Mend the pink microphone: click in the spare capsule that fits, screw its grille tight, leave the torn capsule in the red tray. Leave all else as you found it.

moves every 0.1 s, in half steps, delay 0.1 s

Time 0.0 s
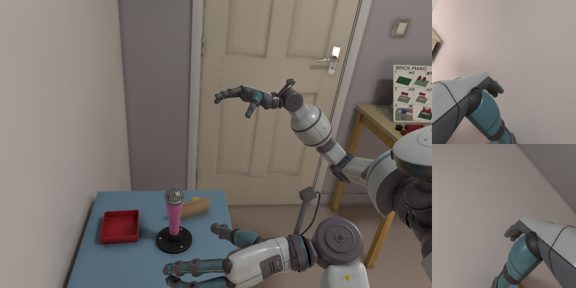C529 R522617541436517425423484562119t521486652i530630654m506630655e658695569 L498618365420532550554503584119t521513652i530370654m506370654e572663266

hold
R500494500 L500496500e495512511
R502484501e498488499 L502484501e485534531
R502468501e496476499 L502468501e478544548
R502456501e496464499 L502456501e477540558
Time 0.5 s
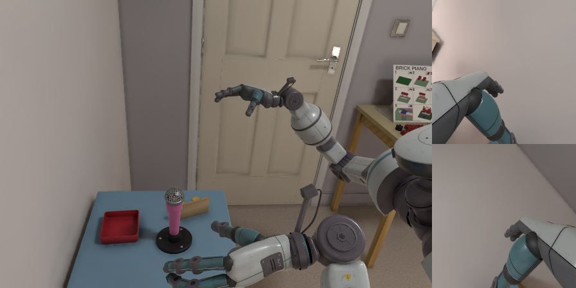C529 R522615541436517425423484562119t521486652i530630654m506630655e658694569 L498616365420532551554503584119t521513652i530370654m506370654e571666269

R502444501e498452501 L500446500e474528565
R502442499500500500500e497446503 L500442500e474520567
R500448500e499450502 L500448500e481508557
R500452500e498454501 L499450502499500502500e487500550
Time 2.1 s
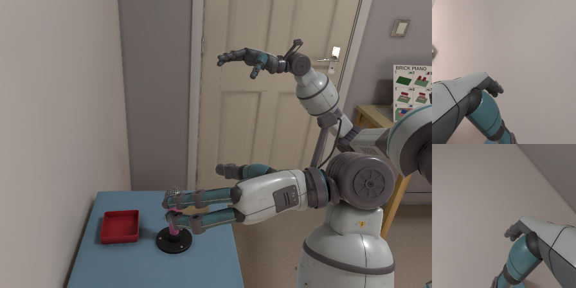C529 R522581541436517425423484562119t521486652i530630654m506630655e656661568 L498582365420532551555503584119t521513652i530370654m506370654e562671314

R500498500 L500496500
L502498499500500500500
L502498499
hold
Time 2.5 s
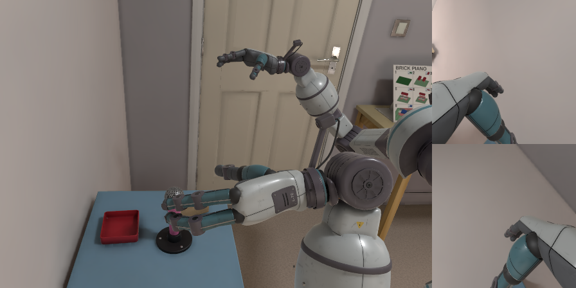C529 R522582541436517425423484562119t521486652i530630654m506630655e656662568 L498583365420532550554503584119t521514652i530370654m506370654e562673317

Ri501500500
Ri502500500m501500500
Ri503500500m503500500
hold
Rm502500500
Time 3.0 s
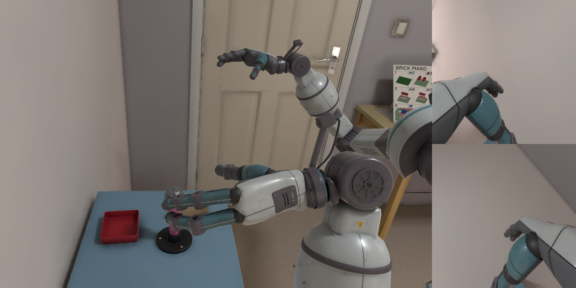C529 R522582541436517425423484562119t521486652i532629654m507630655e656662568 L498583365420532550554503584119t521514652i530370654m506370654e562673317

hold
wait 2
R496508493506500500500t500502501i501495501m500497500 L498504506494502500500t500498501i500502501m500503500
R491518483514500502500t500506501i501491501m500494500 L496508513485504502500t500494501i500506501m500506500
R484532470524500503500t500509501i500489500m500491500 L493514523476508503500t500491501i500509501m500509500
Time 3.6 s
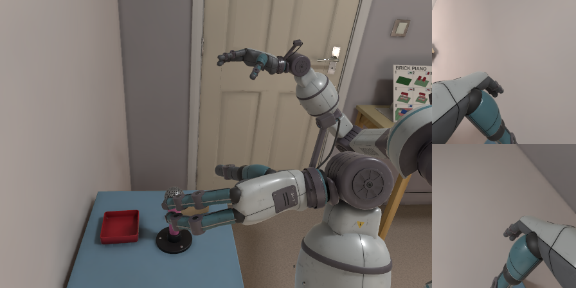C529 R522582541436518426423483562119t521487652i533628654m509630655e656661568 L498583365420533550554504584119t521513652i530371654m506370654e562673317

R480542463530498503500t500511501i500490500m500490500 L492516529470512504500t500490501i500510500m500510500
R478548456537498503500t500511501i500490500m500489500 L492520535465514504500t500490500i500510500m500511500
R476550453539496503500i500490500m500489500 L491520537463516504500t500490500i500510500m500511500e514488458
R476552453539496503500i500489500m500489500 L491522539463518504500t500489500i500510500m500511500e512486458
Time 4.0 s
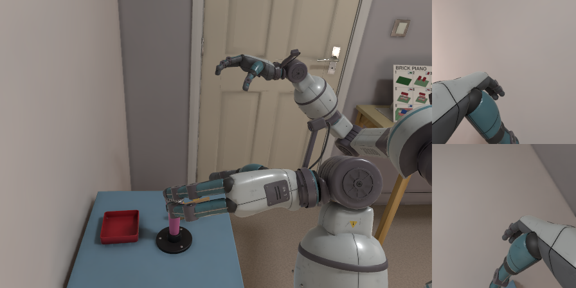C529 R518590534436531430423470557097t521499655i534614655m509617654e657661569 L497586371423541548560522577097t522501654i530384655m506383654e564672311

R476550453539494503500t500501498i500489500m500489500 L491520537463520504500t500489500i500510500m500511500e512484460
R474552453539494503500t500505499i500489500m500489500 L491522537463520504500t500496500i500501500m500501500e508486465
R474550453539492503500t500508499i500489500m500489500 L489520536465522504500t500485500i500508500m500504500e510482467
R476554453537492501500t500510500i500489500m500489500 L489522538466522502500t499500500i500502500e507480469
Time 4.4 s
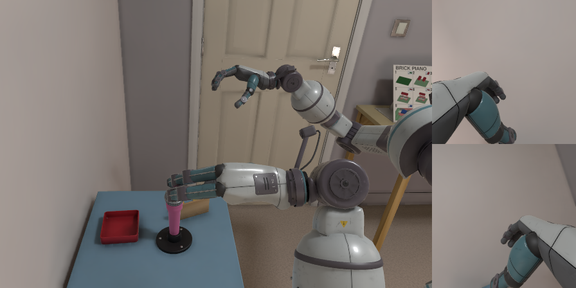C529 R514601524437548439423454543077t522504654i534600655m509603655e657657571 L495591378427552545567542561074t522489653i530395655m506395654e566668304

R476550453537490501500t500510500i500495500m500489500 L491520539466524502500t500501500i500499500m500501500
R476552453537490501500t500511500i500495500m500495500 L491520537466524501500t500504500i500499500m500502500
R474552453538490499500t500511500m500495500 L489522536466526501500
R475552451536488498500t500511500 L489522538468526501500
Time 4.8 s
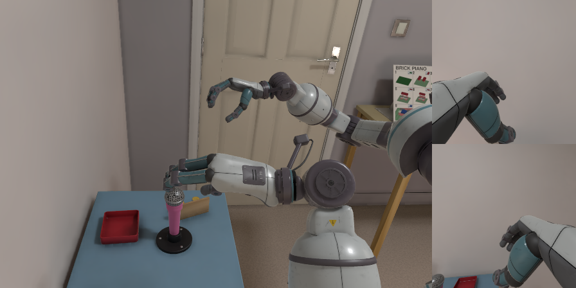C529 R509613515440562449421444524053t522517653i534590655m509591655e655650574 L493596386433562541574555538071t521487654i530396655m506396654e566664298

R474552453536488498500t500503500i500497500m500496500 L491522539468526501500
R474552453537486496500t501512498i499493499m500492498 L491522539468528501500
R474552453537486496500t500501500i500501500m501500500 L489520538469530499500
R475552451535486496500t500502500i500501500m500501500 L489520536471530500500
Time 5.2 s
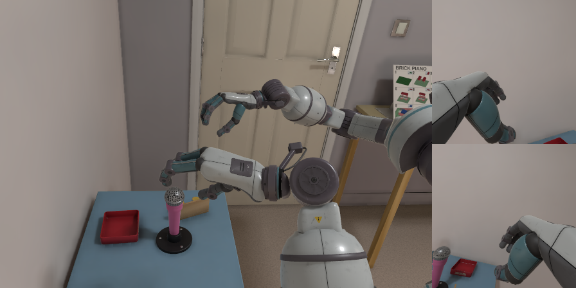C529 R504624506445575463419442503038t522526653i533585654m509586654e648644576 L491601394440571537578561511069t521487654i530397655m506398655e566659295

R475554451535486494500t499498501i501504501m500504501 L489520536471530498500
R474552453535484494500 L491520539471530498500e486466490
R474552453535484494500i500501500 L489520538473532498500e485464494
R475554451534484491500 L489522538474532496500
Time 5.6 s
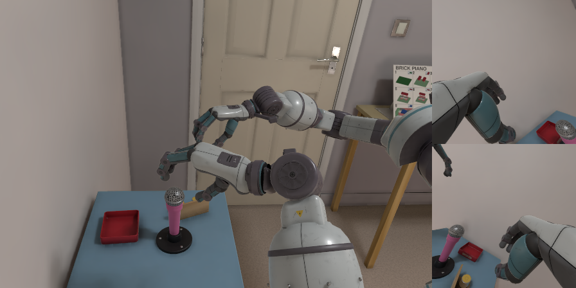C529 R499635496451584478418447480039t522528653i534588655m509587654e636645573 L489606401447579532578560482069t521487654i530397655m506398655e563653293

R475552451534484491500 L491522539474532496500
R474550453532484491500 L490520541476534497500
R478548456530484490500 L488522540476534495500
R481538465524488490500 L489520538477534493500
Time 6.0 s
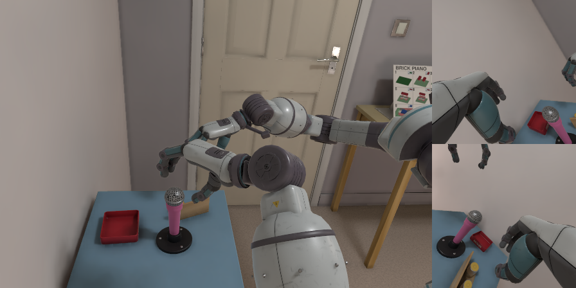C529 R494646487457590493419459459039t521528653i533588655m509587654e622649568 L487611408455585527572552455069t521487654i530397655m506398655e559647294

R486528475516492494500 L491520539479534494500
R493514488509496497500 L491520539479536494500
L490520541479536494500
L488522540479536494500
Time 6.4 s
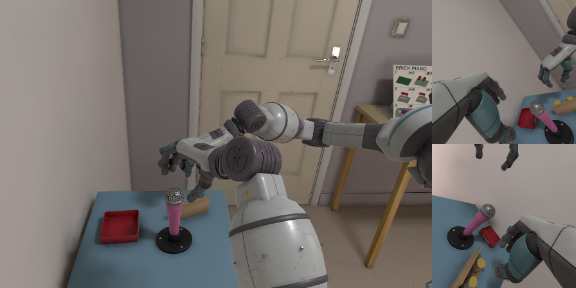C529 R491653482462592503420469449039t521528653i533588655m509588654e614651563 L486616416465591522561540431069t521487654i530397655m506398655e554641298

L489522538481536492500
L489522538481536492500
L489522538482536491500
L488524540484536491500
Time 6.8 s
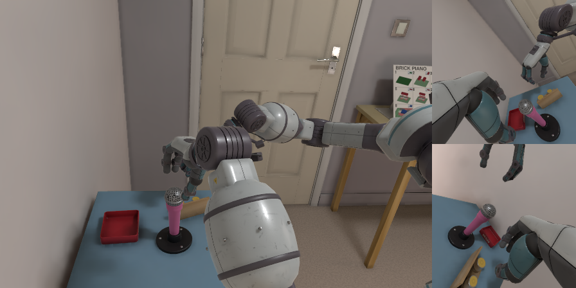C529 R491652482462593503420469449039t521528653i533588655m509588654e614651563 L484620424474595516543526413069t521487654i530397655m506398655e548636306

L490522541484536491500
L491524539484536489500
L489522538484536489500
L489524538487536488500
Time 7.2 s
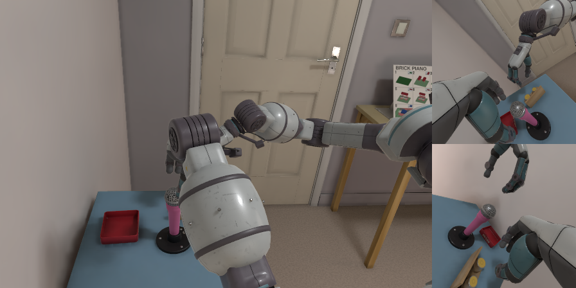C529 R491652482462593503420469449039t521528653i533588655m509588654e614651563 L482625431484598510520513403069t521487654i530397655m506398655e542633318

L488524540489536488500
L489522538489536488500
L490520535491534489500
L492518527492526491500
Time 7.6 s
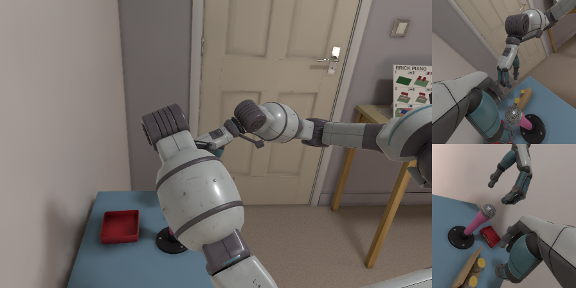C529 R491652482462593503420469449039t521528653i533588655m509588654e614651563 L480630439495600505495504400069t521487654i530397655m506398655e537629332

L494512519493520494500
L497506510
L499502504
L500500500
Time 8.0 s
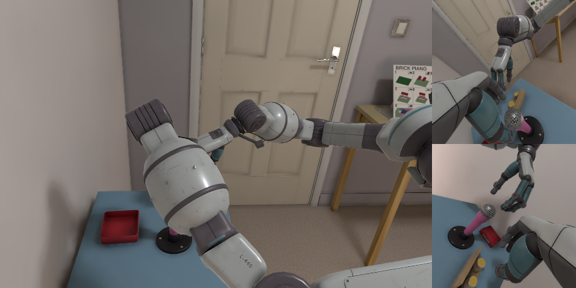C529 R491652482462593503420469449039t521528653i533588655m509588654e614651563 L479633443500600501480501402069t521487654i530397655m506398655e534626342

L500498500500500500500
hold
hold
L501520502e502506494
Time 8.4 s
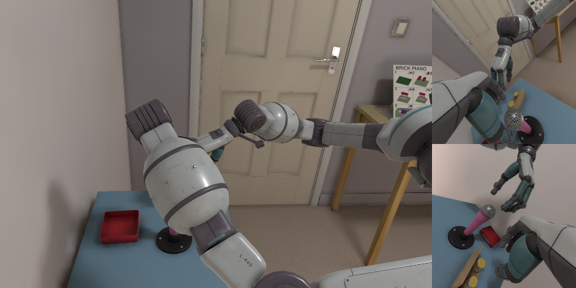C529 R491652482462592503420469449039t521528653i533588655m509588654e614651563 L479633443500600500480500402069t521487654i530397655m506398655e534626342

L501542504t500495500i500503500m500502500
L501560504t500499500i500501500
L501562504t500497500i500502500
L501556502t501486498i500509499m500505499
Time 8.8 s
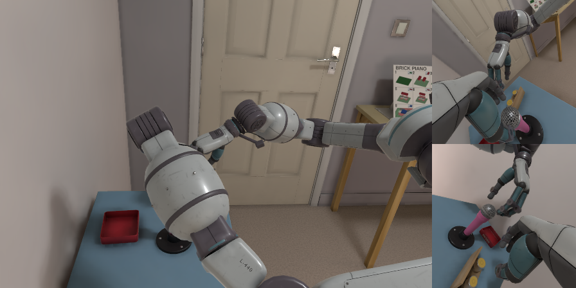C529 R491652482462592503420469449039t521528653i533588655m509588654e614651563 L479639444500600500480500402065t522484654i530399655m506399655e535630341

L499548502t500498500i500503500m500503500
L500528500499498502500t500498500i500504500m500505500
L499512502500496500500t499502500i500504500m500504500
L499500502500494500500t499501500m500505500
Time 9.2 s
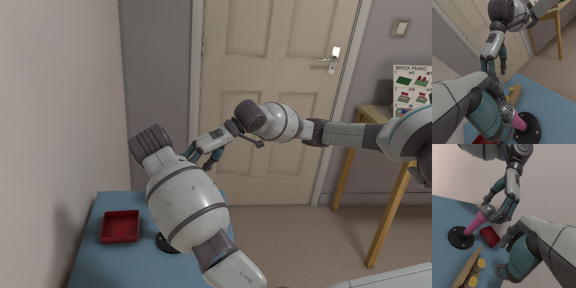C529 R491652482462592503420469449039t521528653i533588655m509588654e614651563 L479649444500600500481500402057t522480653i530403655m506403654e537635340

L500498500500490500500i500505500m500505500
L500500500500474500500i500505500m500505500
L500500500500456500500i501500500m500505500
L500500500500432500500i500499500m500505500e517534465
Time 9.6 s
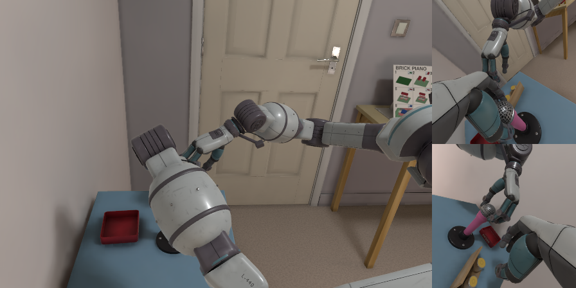C529 R491652482462593503420469449039t521528653i533588655m509588654e614651563 L479649444500600500490500401052t521481653i530409655m506409654e537636338

L498500499499412502500t501488499i499507499m500503499e523564484
L498502499502400501500t502475496i499517497m500507498e523564494
L498500499502396501500t504464491i499524494m500512496
R500500500 L496498499499394502500t507471494i499518496m500511497
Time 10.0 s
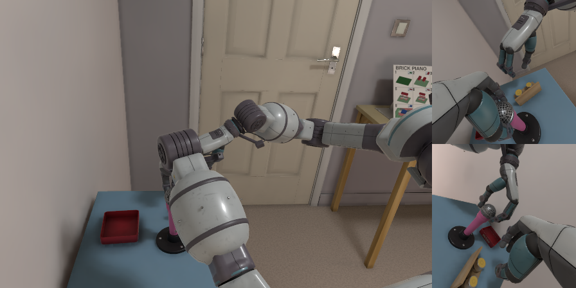C529 R491652482462593503420469449039t521528653i533588655m509588654e614651563 L479649445500600500543500410048t517479653i530411655m506410655e541645335

L496498499498392501500t507479497i499513497m500507498
L498500499498388501500t504487498i499510498m500505498
L498500499498386501500t502493499i499506499m500502499
L500498500498394501500t500495499i499505499m500501499
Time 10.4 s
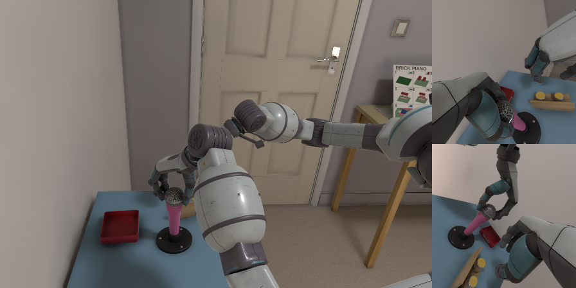C529 R491653482462593503420469449039t521528653i533588655m509588654e614651563 L478649444501600501593500463048t522478653i530410655m506410654e541647339

L499498502498416501500t499497500i499504499m500501500
L501500502498438501500e490478555
L501498502496448499500t501495499m500502499e473422515
L502498501496450499500t502492499i500505499m501503499e460364486
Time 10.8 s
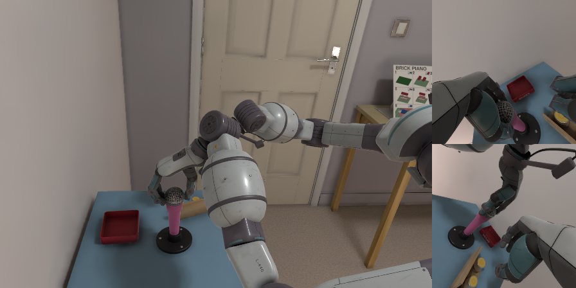C529 R491653482462593503420469449039t521528653i533588655m509588654e614651563 L478649445499600502597500524050t520480653i530410655m505410655e539646353

L501500498498446499500i500507499e460332488
L500498500501442498500t501490499i500508499m501504499e472330504
L500498500501438498500t501489499i500509499m500505499e483346528
L500498500501434498500e494362550
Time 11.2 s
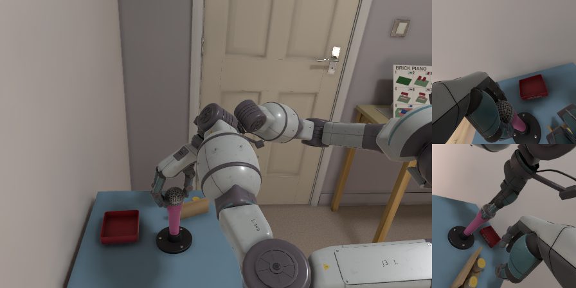C529 R491652482462592503420469449039t521528653i533588655m509588654e614651563 L478649445499600500582501557049t521479653i530409655m506409654e532617352

L500500500501418498500t501490499e504362572
L501500498501400498500t501492499i499507498m500504499e515364592
L501498498501388498500t501493499i499506499e520390610
Re498498499 L500498500501388498500t500494499i499504499m500502499e527420608
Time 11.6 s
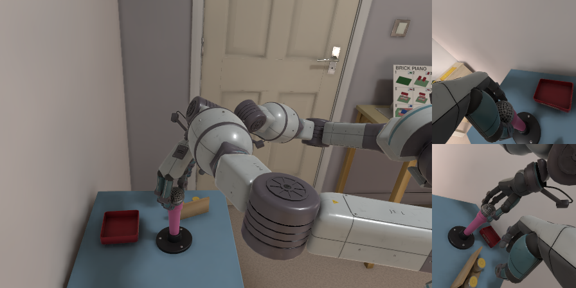C529 R491653482462593503420469449039t521528653i533588655m509588654e614651563 L478649444499600501539500592048t521479653i530410655m506410654e532589365

L502498501501406498500t500497500i500502500m500501500e522452588
L502498501500432500500t501500500i501500500m501500500e515476561
L502498501500464500500t501500500m500499500
L499498502501486498500t501501500i500499500e504498516
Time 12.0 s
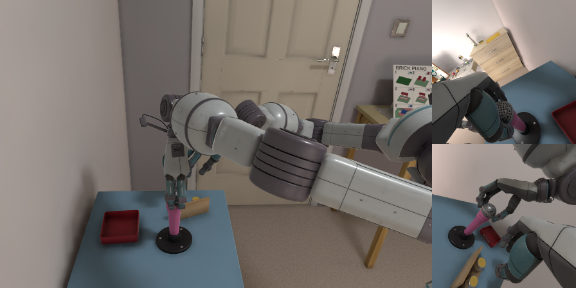C529 R491653482462593503420469449039t521528653i533588655m509588654e614651563 L478649444499600500474500597050t520480653i530409655m506409654e536577382

Lt500501500m500499500
Lt500503500i499497500m500498500
Lt500504500i499493500m500493500
Lt500503500i499492500
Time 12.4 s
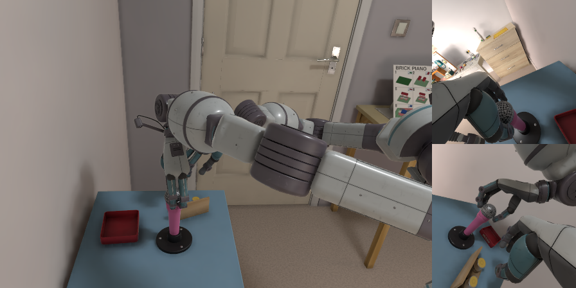C529 R491653482462593503420469449039t521528653i533588655m509588654e614651563 L478649444500600500468500595054t521481653i531407655m506407655e537577384

Lt501500500i500495500m500496500
L502502501500506500500i500499500
L502502501500522500500i500501500e494506484
L501500502500546500500
